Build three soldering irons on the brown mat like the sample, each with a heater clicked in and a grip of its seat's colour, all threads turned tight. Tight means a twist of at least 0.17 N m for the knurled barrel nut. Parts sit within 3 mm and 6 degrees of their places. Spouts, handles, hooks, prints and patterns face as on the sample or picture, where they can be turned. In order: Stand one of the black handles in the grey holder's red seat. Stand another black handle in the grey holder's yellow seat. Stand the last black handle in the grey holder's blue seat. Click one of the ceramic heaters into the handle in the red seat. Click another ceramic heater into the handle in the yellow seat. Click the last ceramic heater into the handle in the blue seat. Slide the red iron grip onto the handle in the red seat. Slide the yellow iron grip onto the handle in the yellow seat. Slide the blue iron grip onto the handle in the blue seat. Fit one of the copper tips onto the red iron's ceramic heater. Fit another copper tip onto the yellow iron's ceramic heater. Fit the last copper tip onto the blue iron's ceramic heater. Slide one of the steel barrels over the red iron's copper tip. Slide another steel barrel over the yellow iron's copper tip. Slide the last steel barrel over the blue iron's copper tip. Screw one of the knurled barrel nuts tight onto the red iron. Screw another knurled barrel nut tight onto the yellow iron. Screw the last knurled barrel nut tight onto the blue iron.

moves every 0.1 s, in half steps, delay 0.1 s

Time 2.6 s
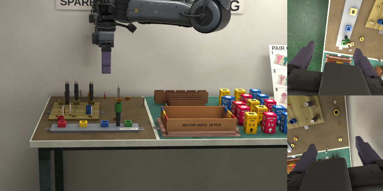C516 R453569695500600500491500600094e535524657 L469575586500600500491500600094e546523538

hold
B499495506
B498483520
B497467538
B496455552
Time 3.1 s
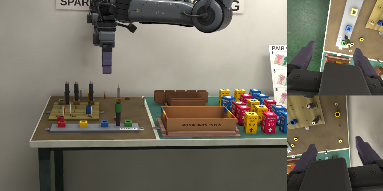C516 R449569694500600500487500599094e533524659 L470575587500600500487500599094e548523541

B495450558
B495453554
B496463544
B498478527
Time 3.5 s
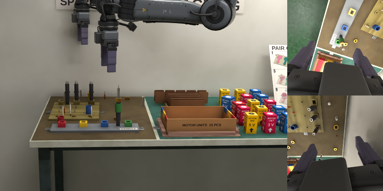C516 R435569695500600500472500596094e522524673 L471575592500600500472500596094e555523559

hold
hold
hold
hold
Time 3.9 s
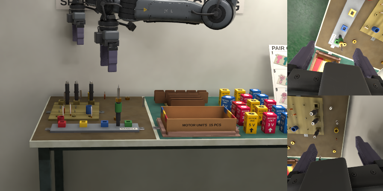C516 R430569693500600500467500595094e518524676 L471575592500600500467500595094e557523564

hold
hold
hold
R500508500e500508500 L500508500e500508500
R500522500e500522500 L500522500e500522500
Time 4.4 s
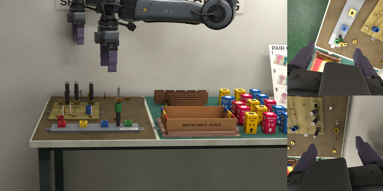C516 R430569694500600500468500595094e518524676 L471575592500600500468500595094e557523564

R500538500e500536500 L500538500e500536500
R500548500e500542500 L500548500e500542500
R500550500e502542500 L500550500e500542500
R500544500e502540500 L500544500e500540500
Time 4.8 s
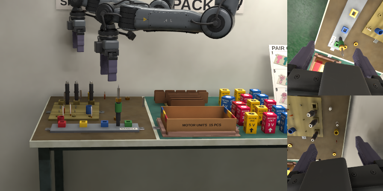C516 R430578694500600500468500595094e518530676 L471585592500600500468500595094e557530564

R500538500e500540500 L500538500e500540500
R500526500e498540500 L500526500e500540500
hold
hold
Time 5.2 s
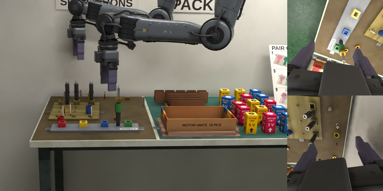C516 R430585694500600500468500595094e518539676 L471592592500600500468500595094e557539564

hold
hold
hold
hold
hold
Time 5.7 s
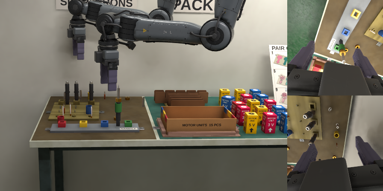C516 R430585694500600500468500595094e518540676 L471591592500600500468500595094e557539564

hold
R496510484500500500460 L503482494
R489522465500500500460 L508464481
R483534446500500500460 L519466447e528506496
R477542432500500500460 L531480417
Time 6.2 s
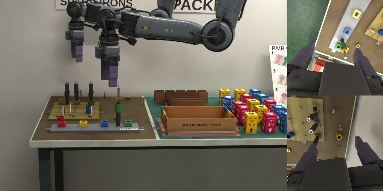C516 R429587690500600500468500595091e518540676 L472587591500600500468500595094e558540563

R476546427500502500460 L539492402
R478548428500502500470 L539498400
R480542444 L537502402
R486538459 L535504402
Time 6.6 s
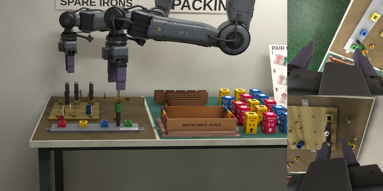C516 R423598673501600500468500595032e514539674 L480585568500600500468500595094e568541561

R493528477 L535504402
R496520488 L537502402
R500514498 L538502404
R500508500 L536504406
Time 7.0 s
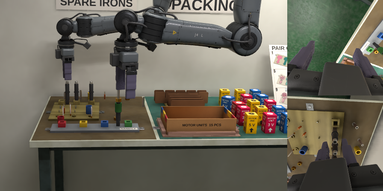C516 R421604669500600500468500595032e511538673 L488585546500600500468500595094e576542561

L531504419
L524502436
L514500458e495500505
L509500475e493500507
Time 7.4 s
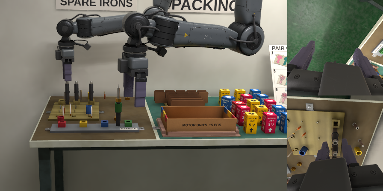C516 R421605669500600500468500595032e511538673 L495586530500600500468500595094e578542563

L504500487
hold
hold
hold
R500512500
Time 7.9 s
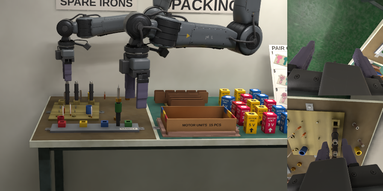C516 R421605669500600500468500595032e511538673 L495586527500600500468500595094e577542564

R500524498
R500530498
R500530500
R500532500
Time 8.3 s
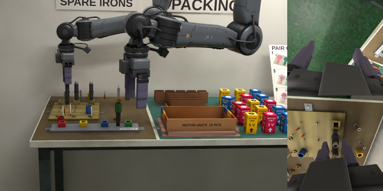C516 R421609669500600500468500595032e510538673 L495586527500600500468500595094e577542564

R500530500
R500524500
R500516500
R500508500
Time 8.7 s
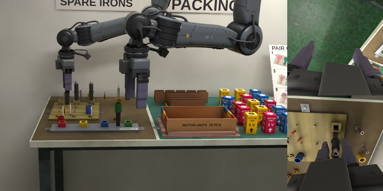C516 R421615669500600500468500595032e509537673 L495586527500600500468500595094e577542564

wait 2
R500500500500500500497
R500500500500500500497
hold
R500500500500500500497
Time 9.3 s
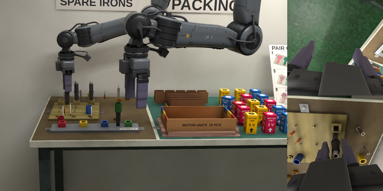C516 R421616669500600500468500595032e509537673 L495586527500600500468500595094e577542564

R500500500500500500497
hold
R500500500500500500497
hold
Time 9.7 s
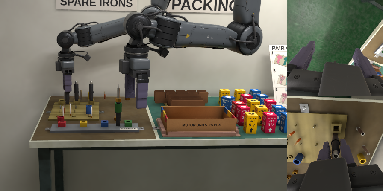C516 R421616669500600500468500595026e509537673 L495586527500600500468500595094e577542564

R500500500500500500497
hold
R500500500500500500497
hold
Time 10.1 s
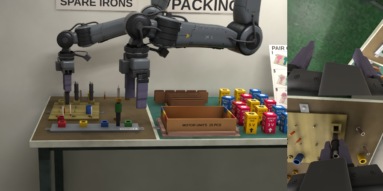C516 R421616669500600500468500595020e509537673 L495586527500600500468500595094e577542564

R500500500500500500497
hold
R500500500500500500497
R500500500500500500497
R500500500500500500497
R500500500500500500497
R500500500500500500497
R500496500500500500497
R500478500500500500497
R499460496500500500497
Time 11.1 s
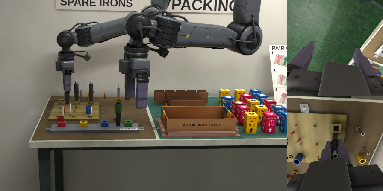C516 R421616669500600500468500595016e509537673 L495586527500600500468500595094e577542564

R492450469500502500497
R486452437500502500497
R478466414500502500497 L500500498
R479482406500502500497
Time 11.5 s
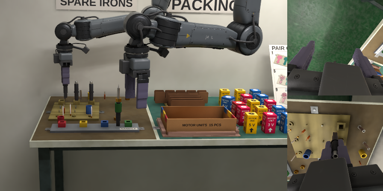C516 R420606662500600500469500595016e509537671 L495586527500600500468500595094e577542564

R483490403500502500497
R489492401500502500497
R499492399500502500497
R509492400498502500497
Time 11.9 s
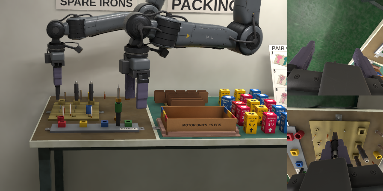C516 R416603641500600500471500596016e502534664 L495586527500600500468500595094e577542564

R519492403498502500497
R528492405500504500500
R536492406500502500497
R541494412500502500497
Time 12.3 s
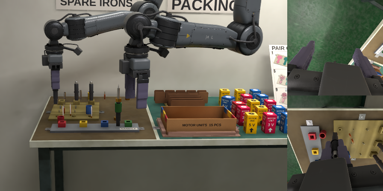C516 R420601619500600500473500596016e501532655 L495586527500600500468500595094e577542564

R536498424500502500497
R529504444500502500497
R517510463
R509514481
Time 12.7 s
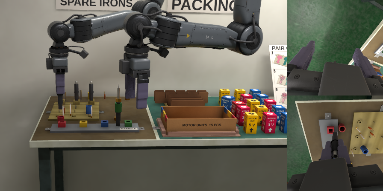C516 R427601602500600500474499597016e503531649 L496586527500600500468500595094e577542564

R503510492
R500506500
hold
hold
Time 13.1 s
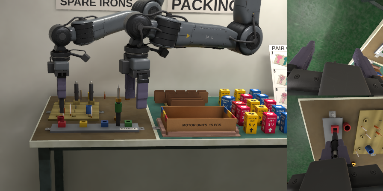C516 R429603600500600500474500597016e503531648 L496586527500600500468500595094e577542564

R500500500
hold
R500502500500498500500
R500514500500490500500
R500528498500482500500
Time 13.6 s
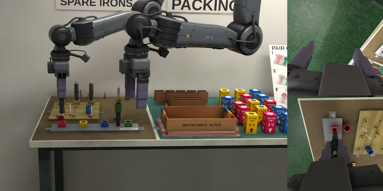C516 R429604600500600500474500597016e503531648 L495586527500600500468500595094e577542564

R500532500
R500528500500496500500
R500524500
R500520500
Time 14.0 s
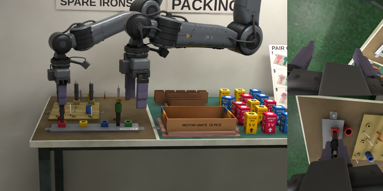C516 R429611600500600501466499594016e501530647 L496586527500600500468500595094e577542564

R500514500
R500510500
R500506500500500500497
hold
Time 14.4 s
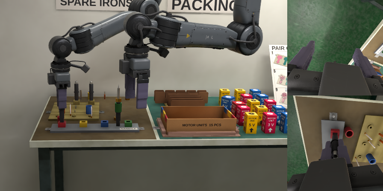C516 R428614600500600500466499594016e500529646 L496586527500600500468500595094e577542564

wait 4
R500500500500500500497
R500500500500500500497
hold
R500500500500500500497
R500504500500500500497
R500510500
R500512500
R500510500
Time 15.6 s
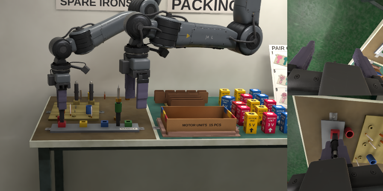C516 R428615600500600500466500594016e500529645 L496586527500600500468500595094e577542564

R500508500500500500497
hold
hold
hold
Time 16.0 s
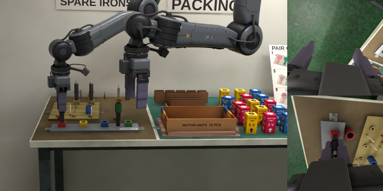C516 R428616600500600500466500594016e499528645 L495586527500600500468500595094e577542564

R502502500500500500516
hold
hold
hold
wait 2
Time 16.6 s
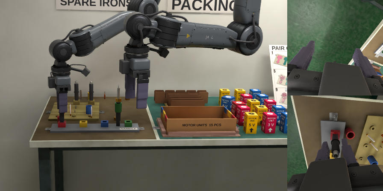C516 R429617600500600501466499594032e499528645 L496586527500600500468500595094e577542564

R498488500
R500466500
R499446510500498500500
R502434530
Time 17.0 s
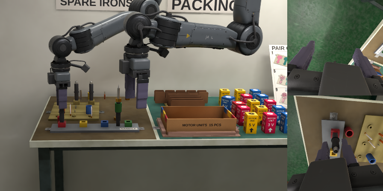C516 R429611600500600500466500594032e501529646 L495586527500600500468500595094e577542564

R502442558500496500500
R503466584500492498500
R504486602500492498500
R502496607500492500500
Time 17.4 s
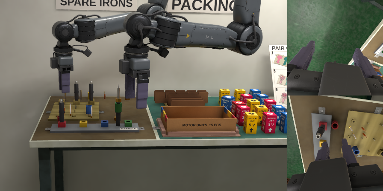C516 R429601614500600500462500592032e507535655 L495586527500600500468500595094e577542564

R502500605500492500500
R504500604500492500500
R504498604502492500500
R504500604502492500500
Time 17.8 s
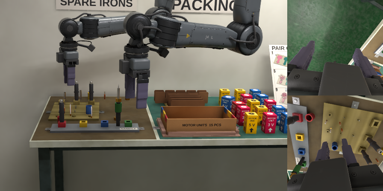C516 R430601637500600500456500590032e515539665 L495586527500600500468500595094e577542564

R502502603500492500500
R504502602500492500500
R505504594500494500500
R502508576502496500500
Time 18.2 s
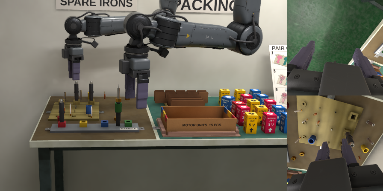C516 R431601660500600500451500587032e520540671 L496586527500600500468500595094e577542564

R501512552502496500500
R500514528
R500514512 L500500500
R500510502
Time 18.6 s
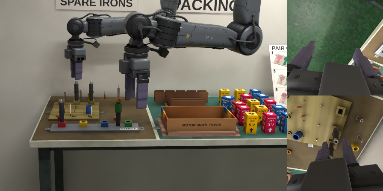C516 R431604670500600500449500586032e521541673 L495586527500600500468500595094e577542564

R500504500
R500502498
hold
hold
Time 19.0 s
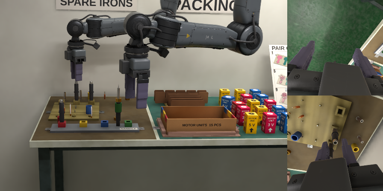C516 R431605670500600500449500586032e521540674 L496586527500600500468500595094e577542564

R500500500
R500506500
R500518500
R498526500
R498530500
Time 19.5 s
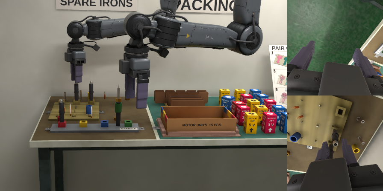C516 R431607670500600500449500586032e521540674 L495586527500600500468500595094e577542564

R500532500
R502532500
R500526502
R500520502
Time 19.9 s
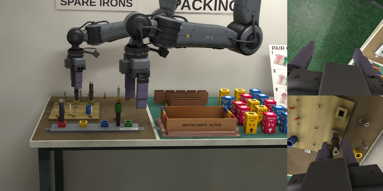C516 R431614670500600500449500586032e519540674 L496586527500600500468500595094e577542564

R500512500
R500504500
hold
R500500500500498500497
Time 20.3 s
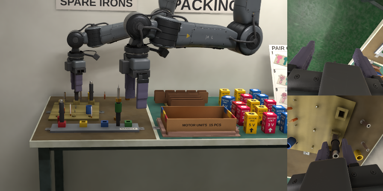C516 R431616670500600500449500586032e519540674 L495586527500600500468500595094e577542564

R500500500500498500497
hold
hold
R500500500500502500497
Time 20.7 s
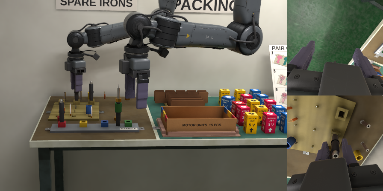C516 R431616670500600500448500585031e519540674 L495586527500600500468500595094e577542564

R500500500500500500497
hold
R500500500500500500497
hold
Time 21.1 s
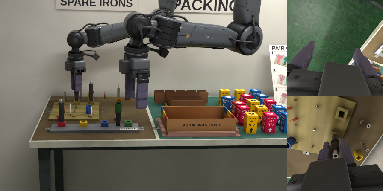C516 R431616670500600500448500585023e519540674 L495586527500600500468500595094e577542564

R500500500500500500497
hold
R500500500500500500497
hold
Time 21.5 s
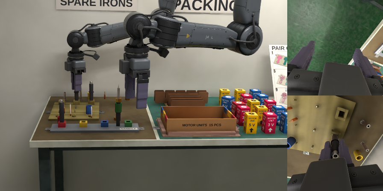C516 R431616670500600500448500585017e519540674 L495586527500600500468500595094e577542564

R500500500500500500497
hold
R500500500500500500497
R500500500500500500497
R500500500500500500497
R500500500500500500497
R500500500500500500497
R500500500500500500497
R500496500500500500497
R500478500500500500497
